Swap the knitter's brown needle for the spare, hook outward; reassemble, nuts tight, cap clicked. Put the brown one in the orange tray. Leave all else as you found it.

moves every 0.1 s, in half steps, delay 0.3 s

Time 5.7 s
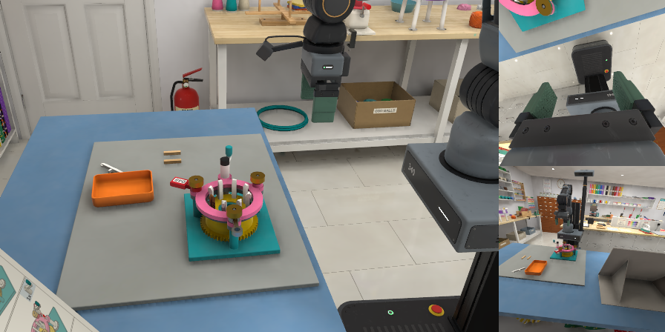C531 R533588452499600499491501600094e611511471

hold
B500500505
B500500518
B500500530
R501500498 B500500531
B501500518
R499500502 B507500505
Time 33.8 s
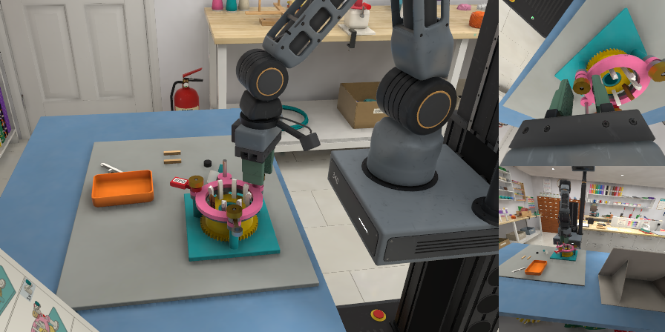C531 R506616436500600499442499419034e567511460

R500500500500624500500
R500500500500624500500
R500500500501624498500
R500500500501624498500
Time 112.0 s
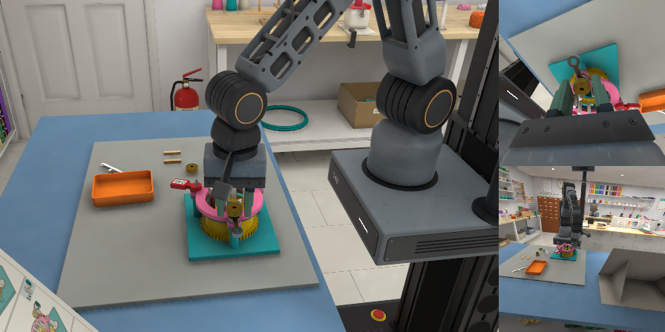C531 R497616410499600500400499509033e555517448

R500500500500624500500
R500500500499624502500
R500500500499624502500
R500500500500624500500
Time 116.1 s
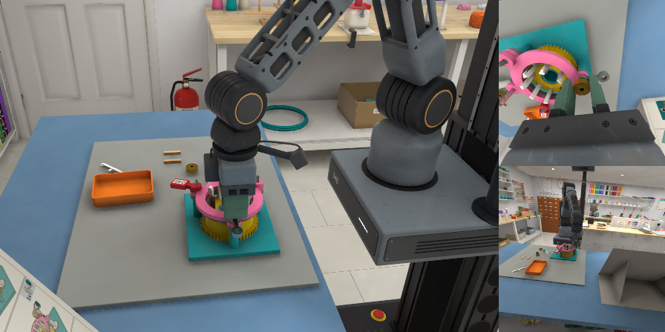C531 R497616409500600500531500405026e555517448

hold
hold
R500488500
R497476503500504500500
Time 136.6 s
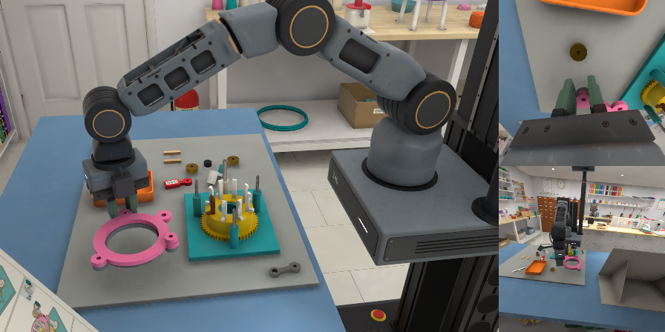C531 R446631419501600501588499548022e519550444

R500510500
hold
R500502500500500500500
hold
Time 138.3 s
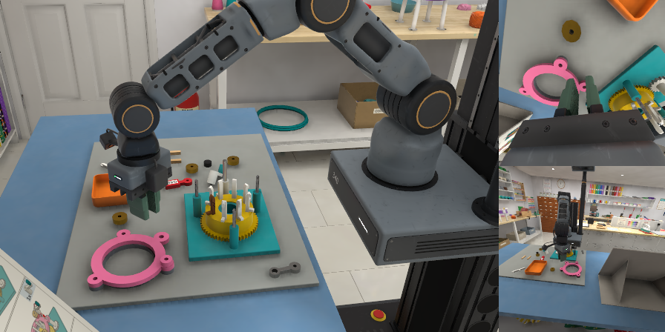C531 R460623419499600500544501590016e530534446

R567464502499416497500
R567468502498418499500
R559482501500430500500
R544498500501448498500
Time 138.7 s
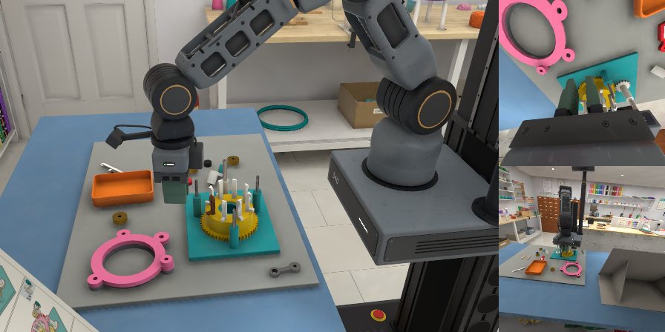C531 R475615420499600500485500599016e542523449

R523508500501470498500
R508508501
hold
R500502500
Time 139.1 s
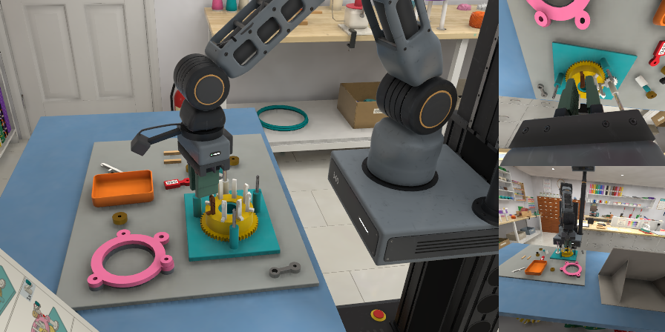C531 R484614420499600500448500585016e549519450

hold
hold
R500512500
R500522500
R500526500
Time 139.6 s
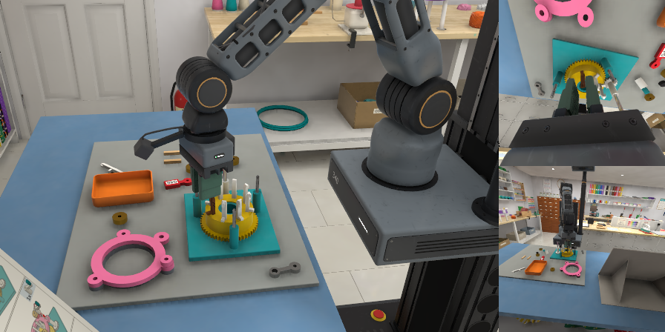C531 R484614420499600500448500585016e549519450

R500520500
R500512500
hold
hold
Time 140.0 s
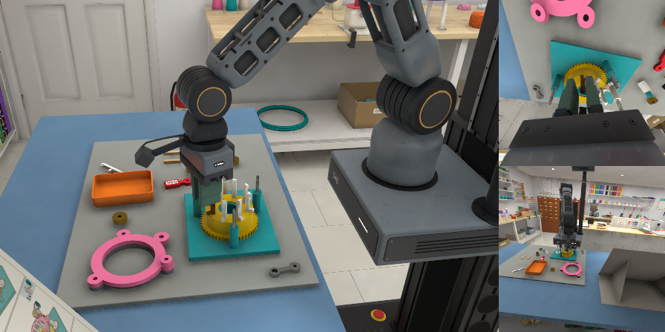C531 R484618420500600500448500585016e547520450

R500500500500500500484
hold
hold
hold
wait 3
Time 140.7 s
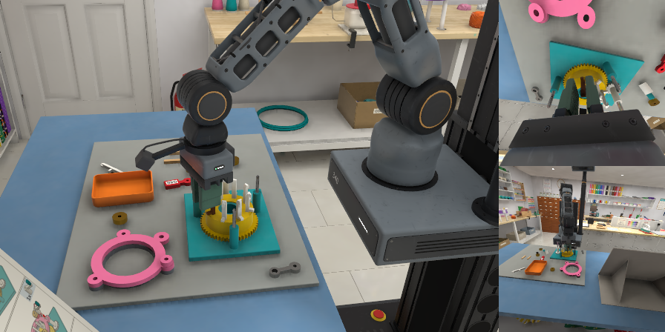C531 R484620420500600500448500585011e547521449

hold
R500484500
R500468500
R500456500
R500452500
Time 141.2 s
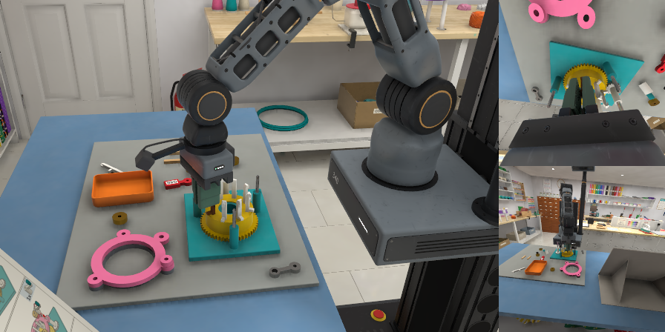C531 R484619420500600500448500585007e547520449

R497438501500498500500
R494420504502496501500
R483408511508488501500
R470410519515478501500
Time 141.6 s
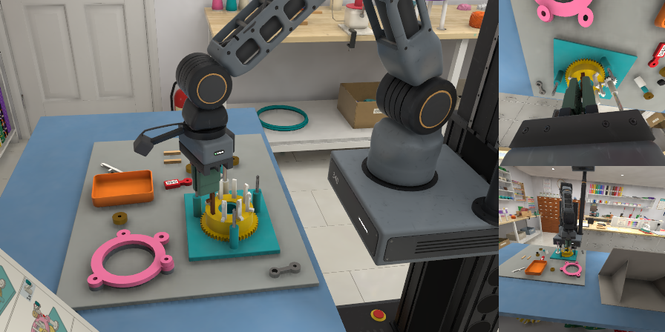C531 R484610420499600500448500585007e552518452

R454434529523466501500
R441468537530456500500
R435504541535452497500
R435528543535450495500
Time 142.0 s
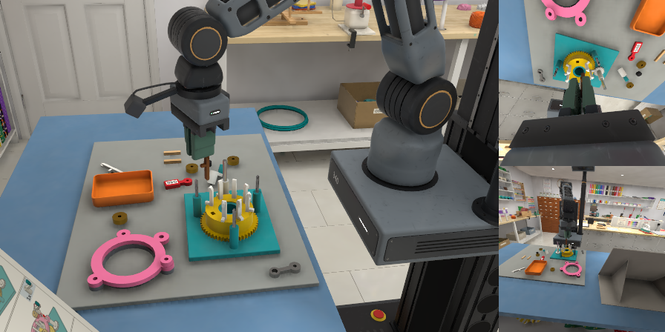C531 R480591423498600506438494578007e553517453

R437542542534452495500
R438552540532454492500
R438558538533456490500
R440558539534456488500
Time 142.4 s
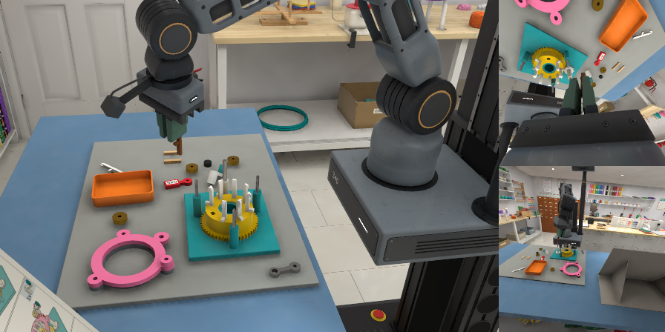C531 R469592430495596526418481554007e546521450

R440558539535458484500
R441558537536460483500
R441560537534462482500
R443560536532464479500
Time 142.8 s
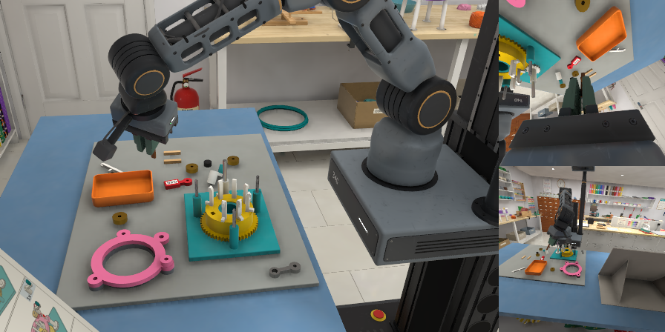C531 R454604439490587548403480516007e531533445

R452554530529470483500
R463546523524476487500
R481530513513486492500
R494518506
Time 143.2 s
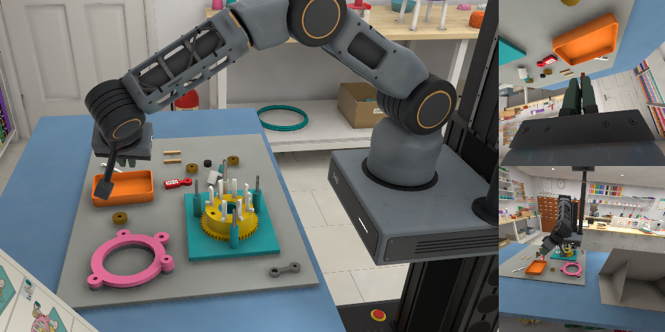C531 R444614446487577563401492490007e523544443

hold
hold
hold
R501512498
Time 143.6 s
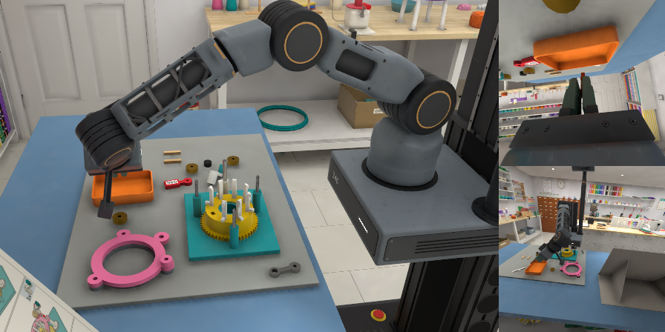C531 R439621449485570570402500479007e518552442

R503524497
R503532497
R501534498
R500526500
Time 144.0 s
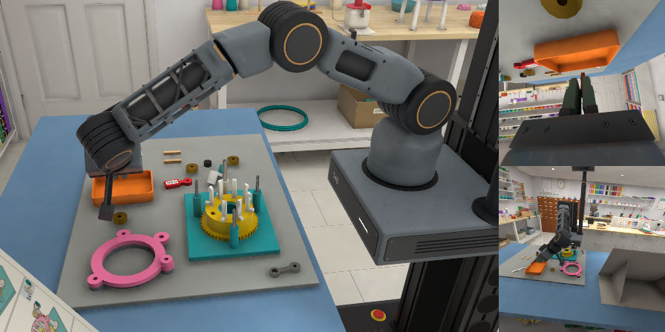C531 R439623449485570570402500479007e518553442

R500516500500500500515
R500508500
hold
hold
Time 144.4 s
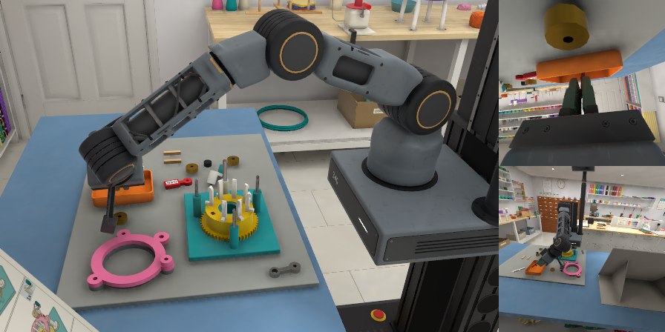C531 R439629448485570570402500479007e517555441

hold
hold
hold
hold
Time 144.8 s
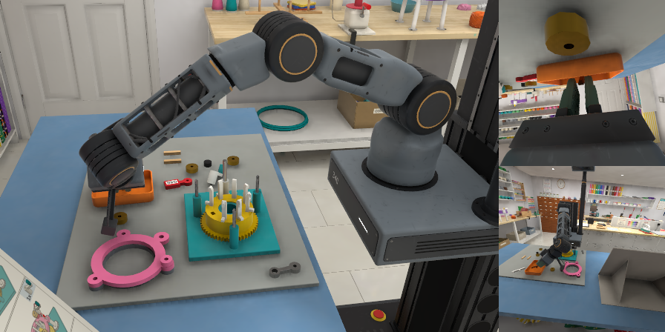C531 R439629448485570570402500479022e517556441

hold
hold
hold
R503484492
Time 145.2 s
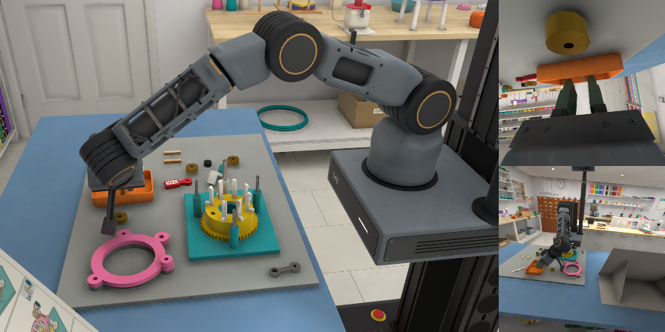C531 R439629448485570570402500479022e517556441

R502470488497504503500
R495472502488522523500
R488486523476544545500
R483496538468558557500
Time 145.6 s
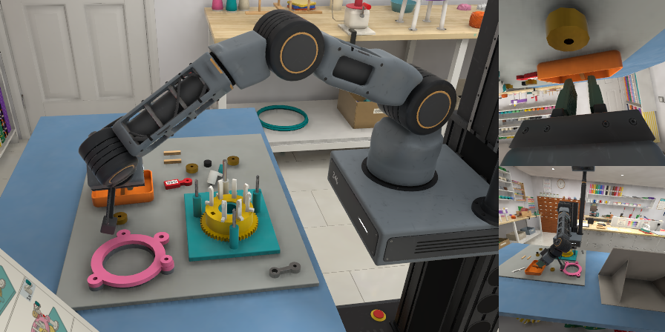C531 R439626447485571569402499480022e517554441

R483500538465562560500
R481502538464566557500
R480502540462568555500
R480504540463570553500
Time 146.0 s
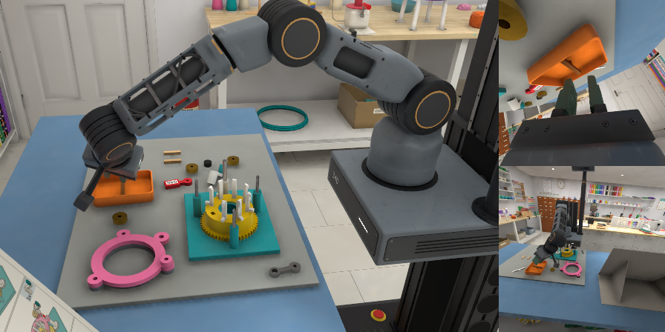C531 R436624452483577561406468513022e518551445

R481504538462572550500
R481502538460574548500
R480502540459574545500
R481506538459574541500
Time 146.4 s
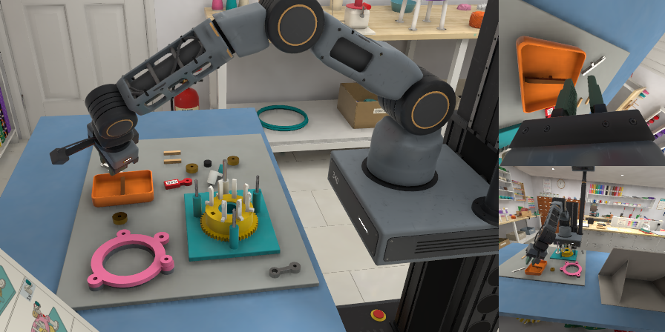C531 R432625461478585547450448570022e518547453

R481508538457574538500
R481508538457576534500
R483510537456574529500
R486516529464562524500
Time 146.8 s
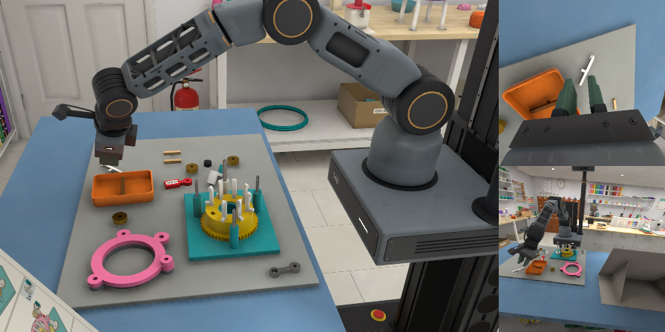C531 R427626469473590534510468594022e517546460

R488520523473546516500
R494516513484524509500
R499510504
hold
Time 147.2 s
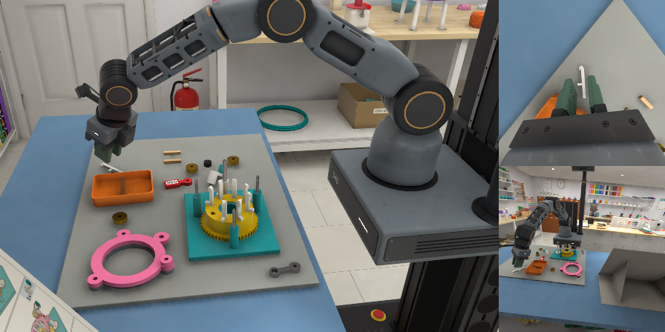C531 R424629476470593522554497584022e516548466

hold
hold
R494512506
R488524511503500499500
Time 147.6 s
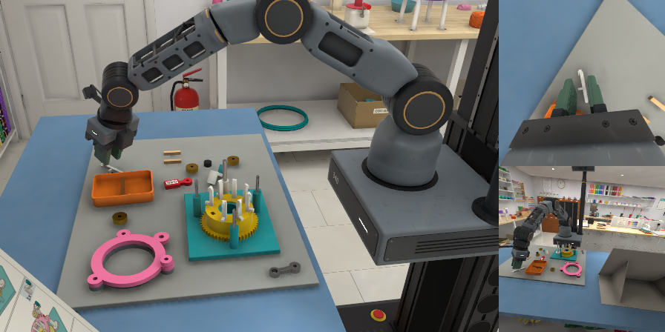C531 R424630476469593521557501582022e516548466

R488530511
R489524507
R495514502
hold
hold
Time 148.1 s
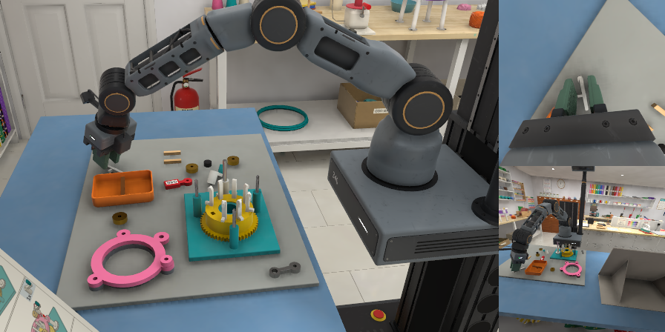C531 R422634478470593522557499582022e514552467

R500500500500500500478
hold
hold
hold
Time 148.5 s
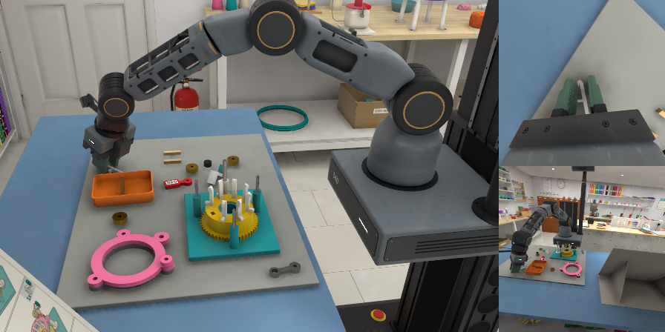C531 R421636478470593522557499582022e513553467

hold
hold
hold
hold
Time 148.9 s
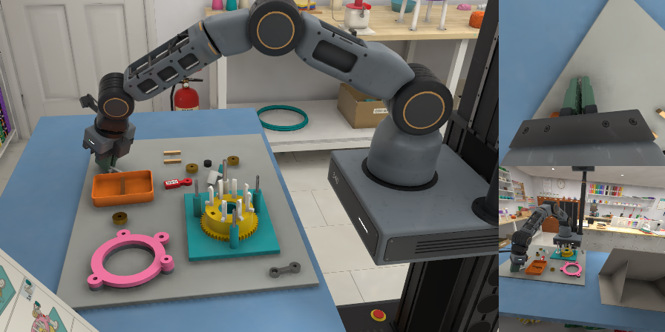C531 R421636478470593522557499582005e513553467

R500492500
R504486501498504499500
R516480508494528498500
R531480515493554496500
R542484521492574493500
R547494522494582494500
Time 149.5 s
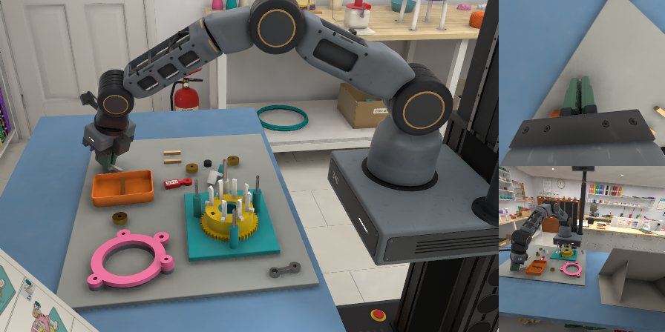C531 R423634479472593522563501577005e514552467

R549502523498586495500
R549504523503586497500
R547504522507584498500
R545506522509580499500
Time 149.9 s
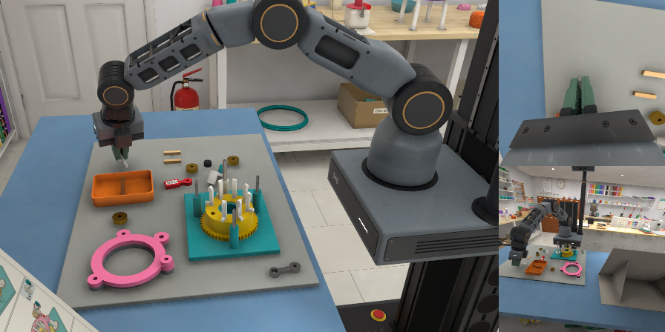C531 R432632483490595529595500531005e514551468

R538510517511566499500
R528512512511548499500
R515514505506526500500
R504514501502508501515
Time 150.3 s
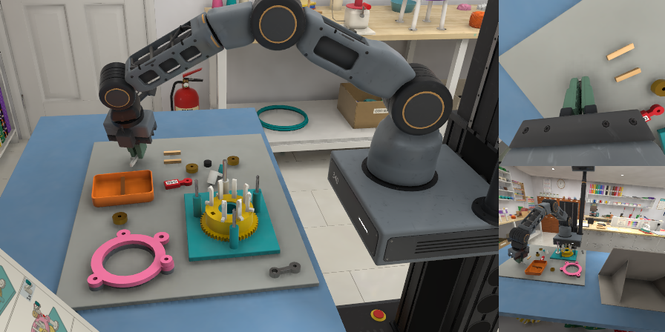C531 R441634488509594534597499476005e514552469

R500510500500500500500
hold
hold
hold
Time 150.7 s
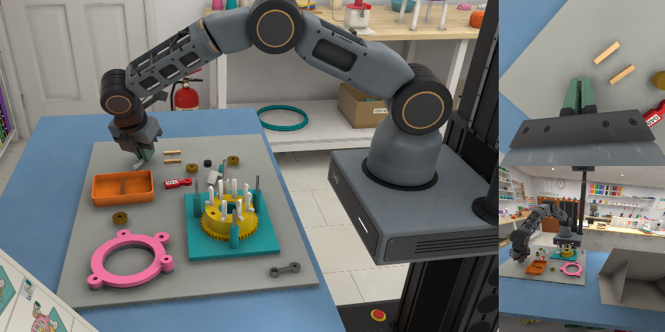C531 R443636488513593535594500465005e513553469

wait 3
R499486497
R498472495497500501500
R498472495481500506500
R501484498464500513500
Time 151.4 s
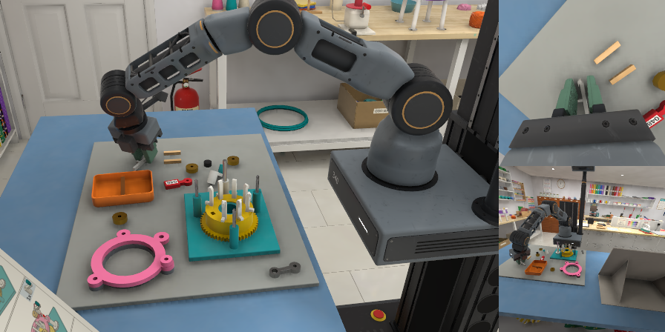C531 R443636488513593535594500465020e513553469

R501492503454500518500
R502496501451502519500
R501498498449502519500
R501498498449500519500
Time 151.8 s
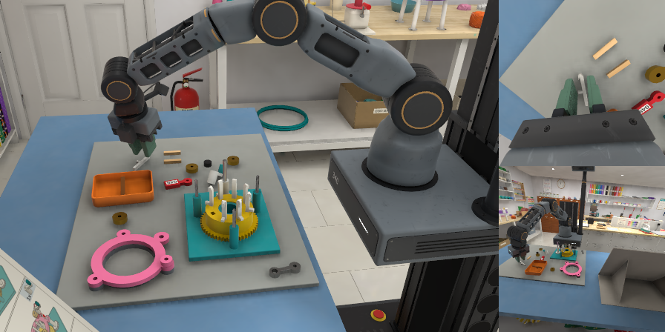C531 R443632487509597523594500465020e516549471

R500496500449500519500
R500494500449500519500
R500494500447500518500
R500496500447500518500
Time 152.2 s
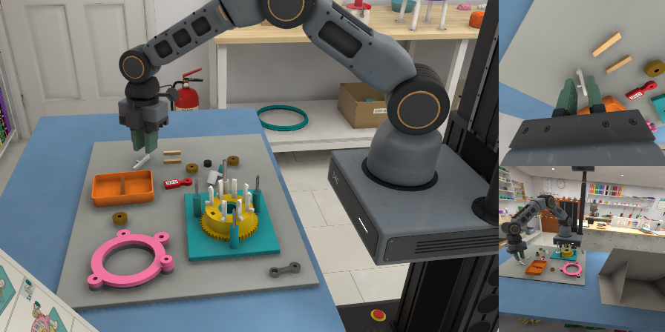C531 R443631487494598484594500465020e520543481

R500496500449502519500
R501496503451502519500
R501498503458500517500
R499502502468500512500
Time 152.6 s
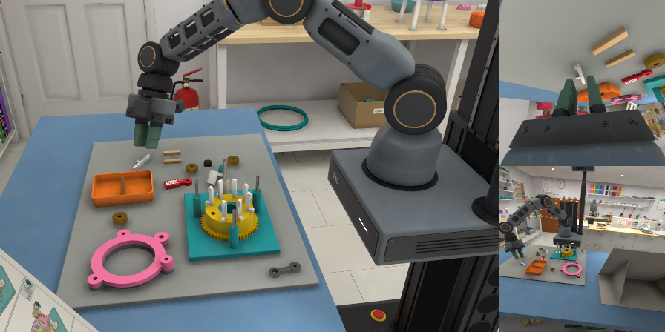C531 R443630487481584449594500465020e521546489

R500504500481500506500
R500506500
hold
R501502498
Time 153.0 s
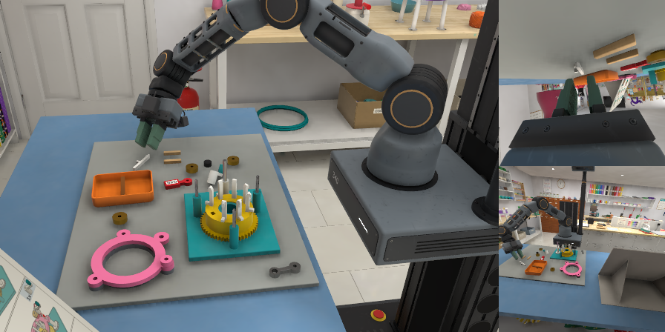C531 R443629488474567431594500465020e521549494

hold
hold
R498506495
R496512488
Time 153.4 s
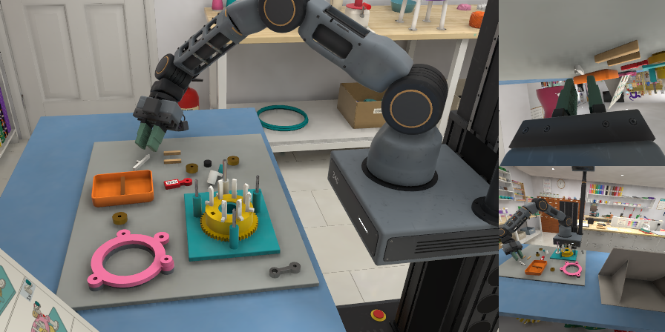C531 R443630488473564428594500465020e520551495

R493516483
R493516483
R493514485
R494512487500498500500
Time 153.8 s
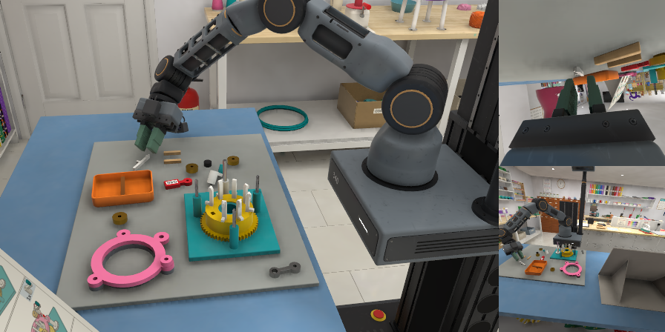C531 R443632486473564428594500465020e519552494

R496506492
hold
hold
R500500500500500500480
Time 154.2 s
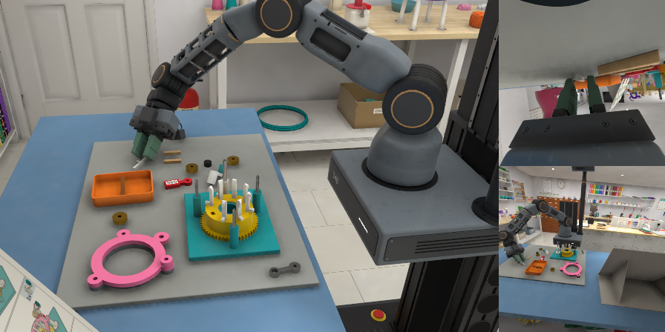C531 R441635483474564428594500465020e518553493

hold
hold
hold
hold
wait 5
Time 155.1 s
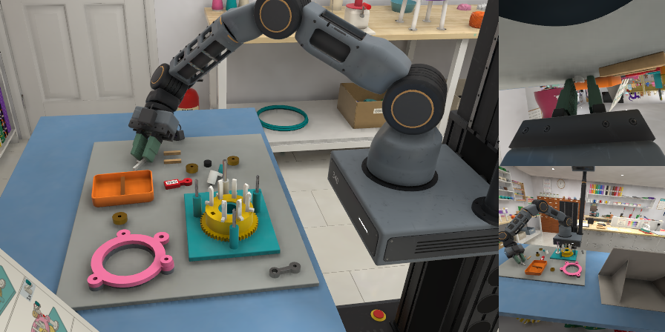C531 R441634483474564428594500466016e518553493

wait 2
R500494500
R501486498502500501500
R501468485514498503500
R500456468527494503500
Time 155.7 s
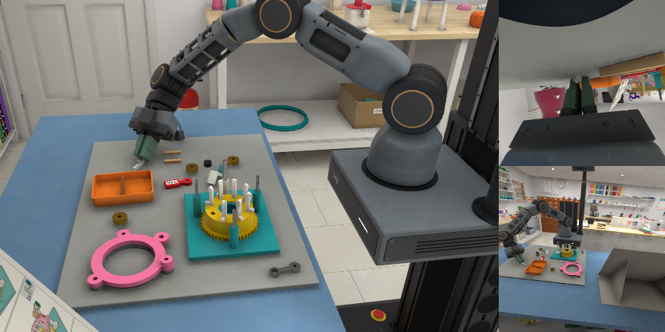C531 R441634483474564428594500466005e518553493

R499456453539492505500
R500468449543490504500
R499474447547488504500
R499478447548486502500
